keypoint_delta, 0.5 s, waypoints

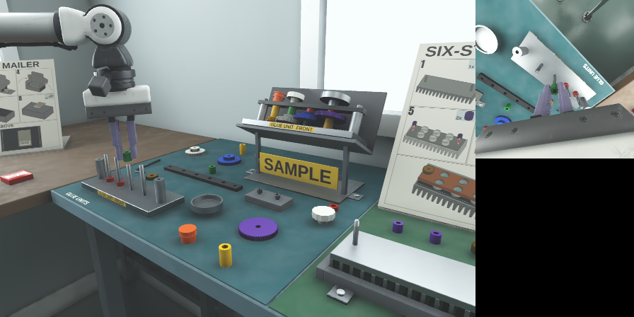R -219 178 625, 0 100 0, -97 0 -25, 14. Base. Camera 269, -1 30 95, 100 4 0

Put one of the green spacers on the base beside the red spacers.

R500513500487501497513501504 B500500500
